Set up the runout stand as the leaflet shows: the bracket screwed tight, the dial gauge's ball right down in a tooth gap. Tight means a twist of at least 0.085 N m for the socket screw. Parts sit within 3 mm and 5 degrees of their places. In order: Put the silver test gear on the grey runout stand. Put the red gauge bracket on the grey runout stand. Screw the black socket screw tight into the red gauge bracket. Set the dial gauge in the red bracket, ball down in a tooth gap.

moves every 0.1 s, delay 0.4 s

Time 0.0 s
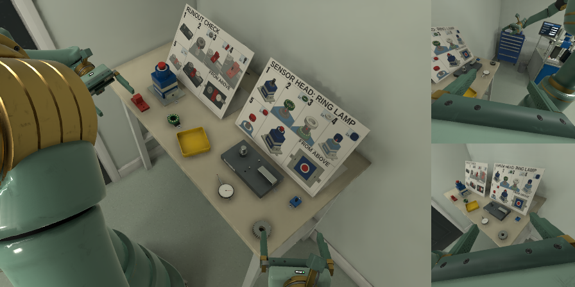C555 R547666307508543590599491495110e487601237 L429670409574522436434504425110e367612393

hold
B501497497
B502490490
B503480482
B505470473
B506463466
B506458461
B507455458
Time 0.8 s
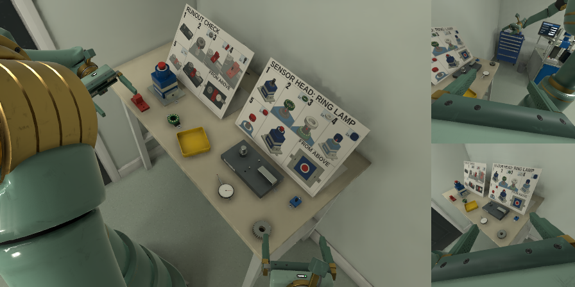C555 R550665302511543590599491492110e489601233 L435670408572521434432504427110e373612392

B507455459
B506457461
B505463466
B505470472
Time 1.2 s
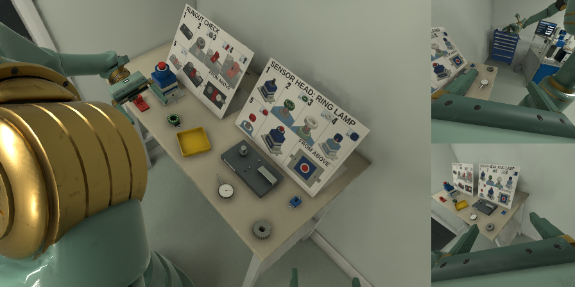C555 R565666279521543588598491481110e495601218 L463670397564522426424504435110e398612389

B504480482
B502490491
hold
R497498502
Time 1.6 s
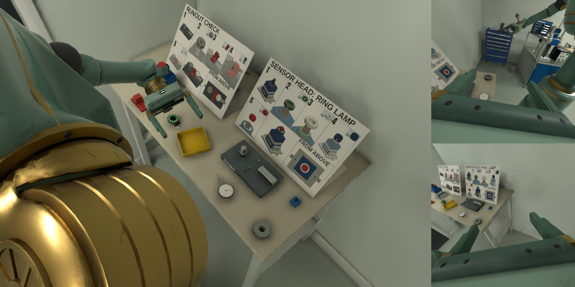C555 R575666258529543586596491472110e499601206 L484670385557522421418504443110e416612385

hold
hold
hold
hold
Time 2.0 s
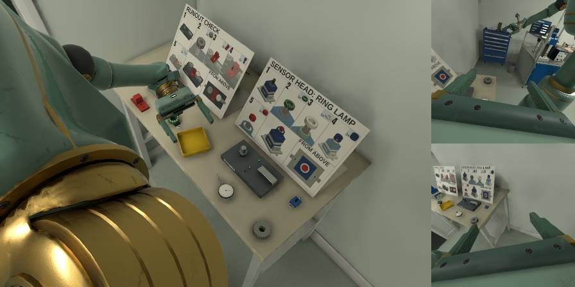C555 R576666253531543585595491470110e501601201 L488670383555522419417504445110e424612383

hold
R496502507499499500500
R493507515497497501497
R489513526495495502500
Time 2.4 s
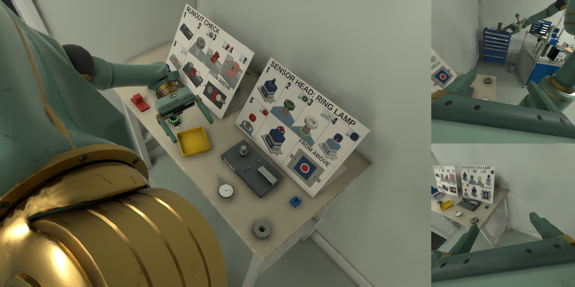C555 R577666253531543585595491470110e501601201 L489670382555522419417504445110e424612383

R486517535493493503497
R482520543492492503500
R480522546491491503497
R480523547490491503500
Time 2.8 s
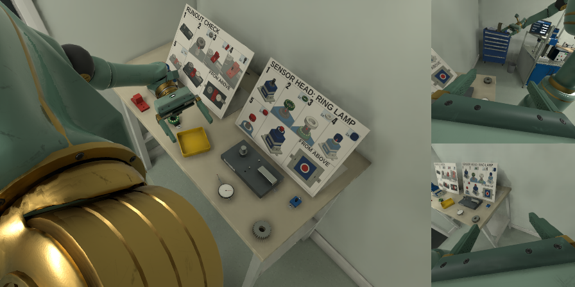C555 R575668258528546584596491473107e501601201 L489670382555522419417504445110e424612383

R480523547490491503497
R480522546490491502500
R480522546490490502497
R480522547490490502500e524511528
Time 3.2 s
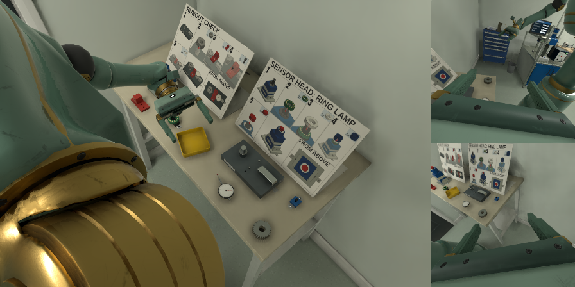C555 R566679278514558580599493487101e508604206 L489670382555522419417504445110e424612383

R480522546490491501497
R479522547490491501500
R480522546490491501497
R480523546490491501500
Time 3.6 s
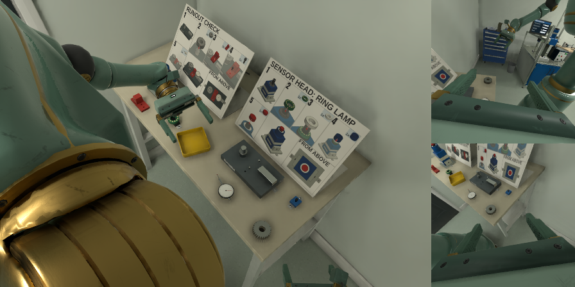C555 R557689298502570572600495502095e518607216 L489670382555522419417504445110e424612383

R481522545490491500500
R482520542490491499500
R485517536492492499497
R489512526494494500500
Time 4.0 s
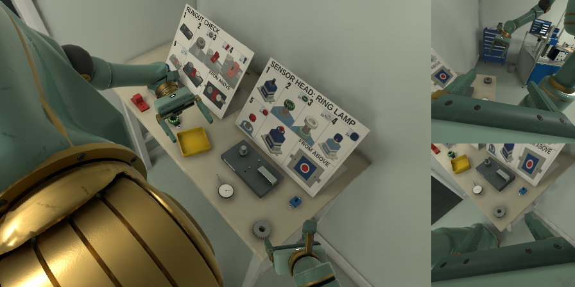C555 R549699318492579561599498515089e524614234 L489670382555522419417504445110e424612383

R492507516496497500500
R496503507
R499501502499500499500
hold
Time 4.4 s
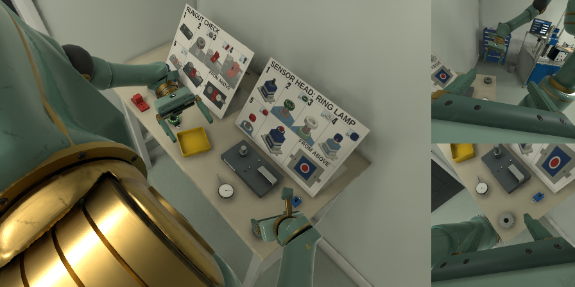C555 R542707333487586550596500526086e525618253 L489670383555522419417504445110e424612383

hold
hold
hold
hold
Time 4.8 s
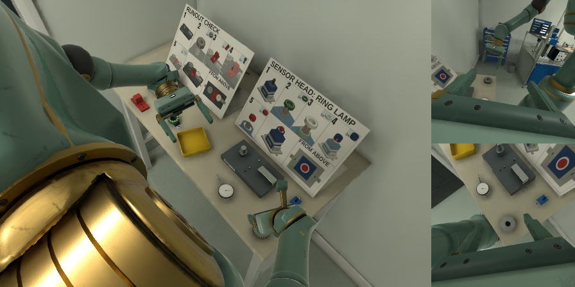C555 R541708335487587548596500527086e525618256 L489670382555522419417504445110e424612383

Re499504498 Le494506498
R500499500 L500499500e491510497
Le490511497
Re503505495 Le491511497
Re503507494 Le490513497
Re503508493 Le489514497
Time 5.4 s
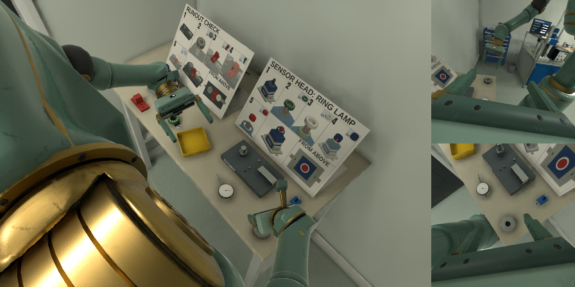C555 R541708335487587548596500527086e525619255 L489670382555522419417504445110e422614382

Re503509493 Le489515497
R499499500e504509493 Le489515498
R499499499500499501500e504510492 Le489516498
Re504511492 Le489517499
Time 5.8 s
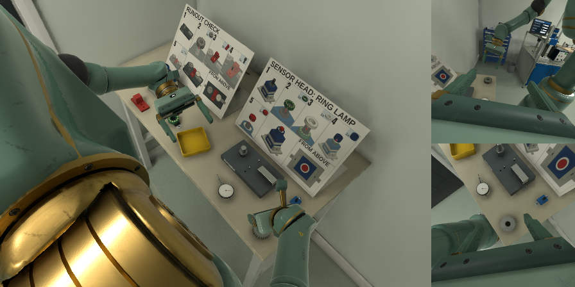C555 R541708335487587548596499527086e526622253 L489670383555522419417504445110e417620381

Re505512492 L500499500e489517499
Re505512492 Le489518499
Re506513492 Le490518500
Re506513492 Le490519501
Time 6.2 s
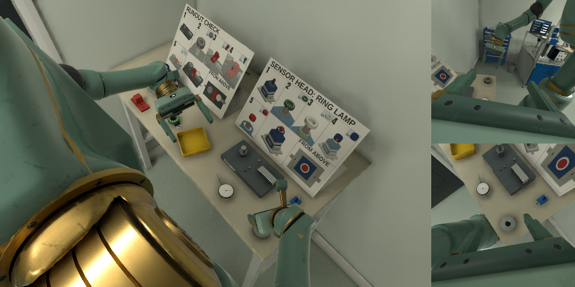C555 R541708335487587548596500527086e527625250 L489670382555522419417504445110e414625380

Re506514492 Le490519501
Re506515492 L500499500e491520502
Re507515492 Le491520503
Re507515493 Le491520503
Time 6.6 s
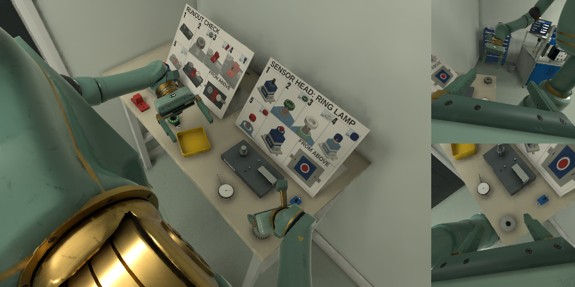C555 R541708335486587548596500528086e530632246 L489670382555522419417504444110e408634380

Re507515493 Le492519504
Re507515494 Le493519504
Re507515494 Le494519504
Re507514495 Le494518505
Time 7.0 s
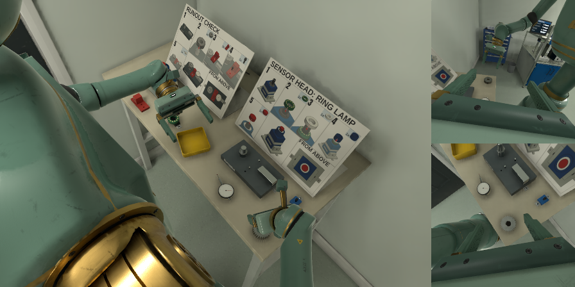C555 R541708335486587548596500528086e532636243 L489670382555522419417504444110e405641380

Re507514495 Le495518505
Re508514495 Le495518505
R500500499e508514496 Le495518506
Re507514496 Le496518506
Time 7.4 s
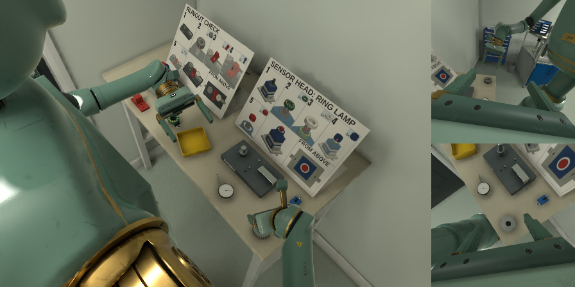C555 R541708335486587548596500528086e535643241 L489670382555522419417504444110e402649382

Re507514497 Le497517506
Re507514498 Le497517506
R500500500e508514498 Le498517507
Re508514498 Le498517507
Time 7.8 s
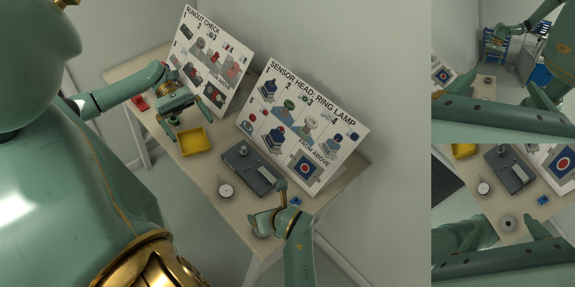C555 R541708335486587548596500528086e539651238 L489670382555522419417504444110e399658385

Re508514499 Le498516507
Re508514499 Le499516507
Re508514499 Le499516508
Re508514500 Le499516508
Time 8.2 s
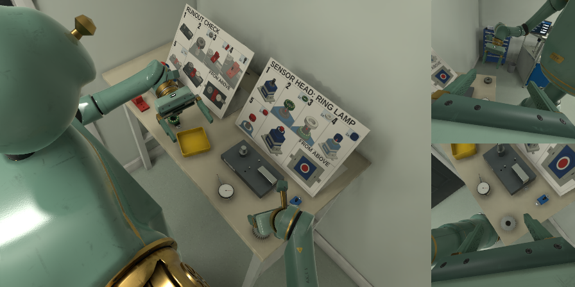C555 R541708335486587548596500528086e541655238 L489670382555522419417504444110e398664387

Re508514500 L500500500e500516508
R500500500e508514500 Le500516508
Re508514501 Le500516509
Re509514501 Le501516509
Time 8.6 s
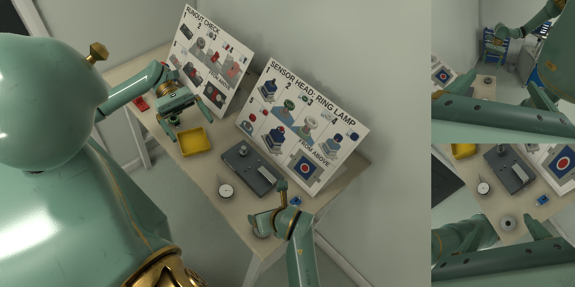C555 R541708335487587548596500528086e545662237 L489670382555522419417504444110e397672391

Re509514502 Le501516509
Re508514502 Le502516509
Re508514502 Le502515509
Re508514502 Le502515509
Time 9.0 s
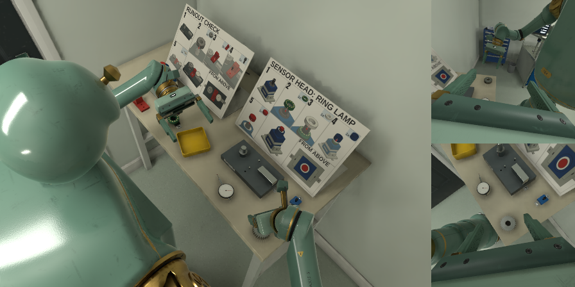C555 R541708335486587548596500528086e548667237 L489670382555522419417504444110e397677394

R500500500e508513503 L500500500e503514509
Re507511502 Le502512508
Re507509502 Le502510507
Re506508502 Le502509506
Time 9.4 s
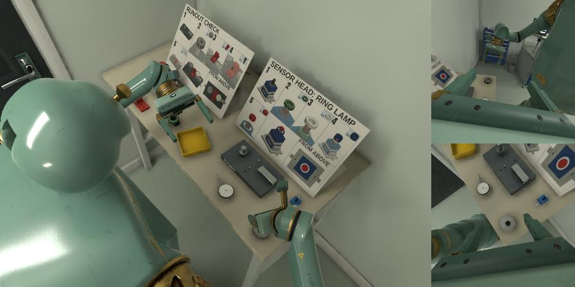C555 R541708335487587548596500528086e552673238 L489670382555522419417504445110e397684397

Re505508502 Le502508506
Re504507502 Le502507505
Re504506502 L500501500e502507504
R500501499e503506502 Le502506504
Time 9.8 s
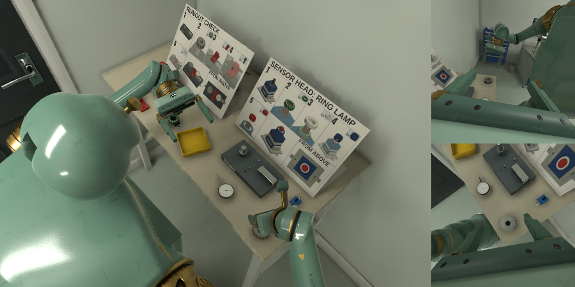C555 R541708335487587548596500528086e555678240 L489670382555522419417504444110e399690402

Re503505501
hold
hold
R499500500e501503501 Le501502501
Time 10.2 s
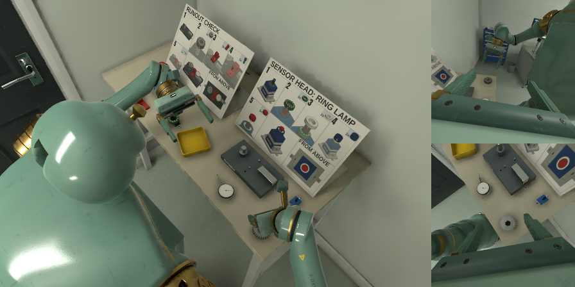C555 R541708335486587548596500528086e557681241 L489670382555522419417504445110e399693404

hold
hold
hold
hold
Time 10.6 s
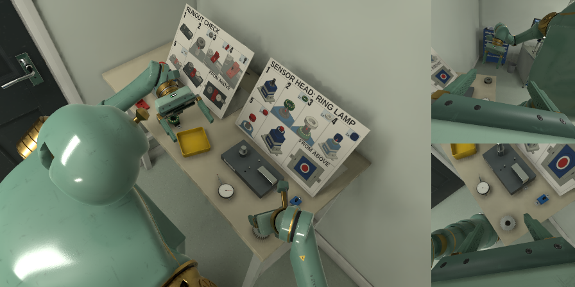C555 R541708335486587548596500528086e558682241 L489670382555522419417504445110e400694404

R500507499501500500500
R500516499502500501500
R500527499503500501500
R501535499503501501500
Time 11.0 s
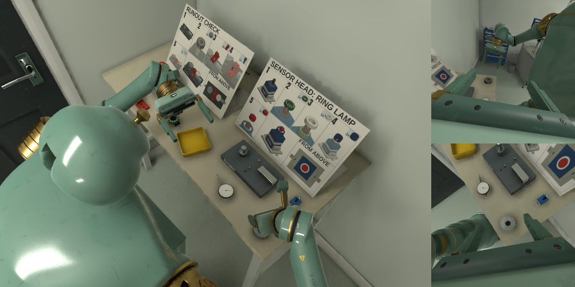C555 R541708335486587548596500528086e558682241 L489670382555522419417504445110e400694405

R501539499504501501500
R500537499504500501500
R499528499503500501500
R499518499
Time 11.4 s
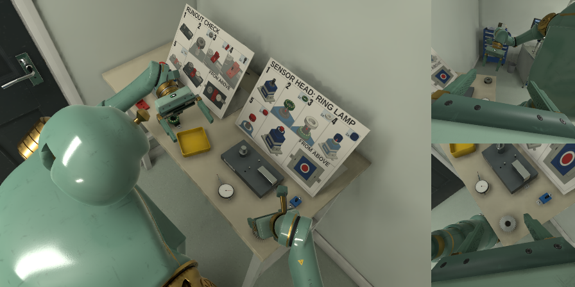C555 R541714335485585550596500528086e555685238 L489670382555522419417504445110e400694405

R500509500501500500500
R500503500501500500500
hold
hold
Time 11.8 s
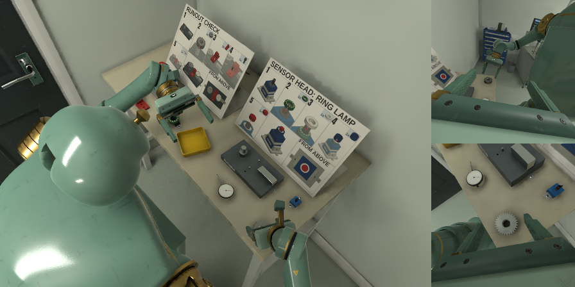C555 R542730335484582554596500528086e548690233 L489670382555522419417504445110e400694405

hold
hold
R501504501500500500496
R501509502500500500488
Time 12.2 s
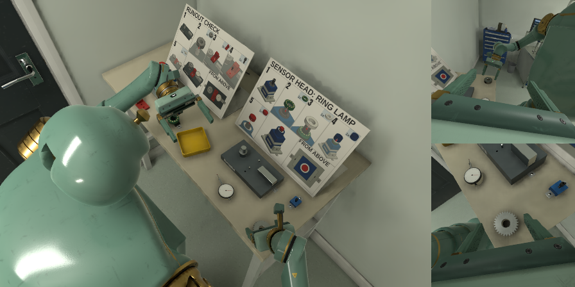C555 R542732335484582555596500528086e547691233 L489670382555522419417504445110e400694405

R501513503
R501515502500501500495
R500514501
R500510500
R500505500
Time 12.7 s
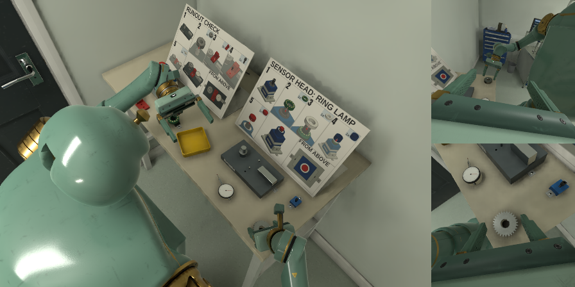C555 R542734335484582555596500528074e547692234 L489670382555522419417504445110e400694405

hold
hold
hold
hold
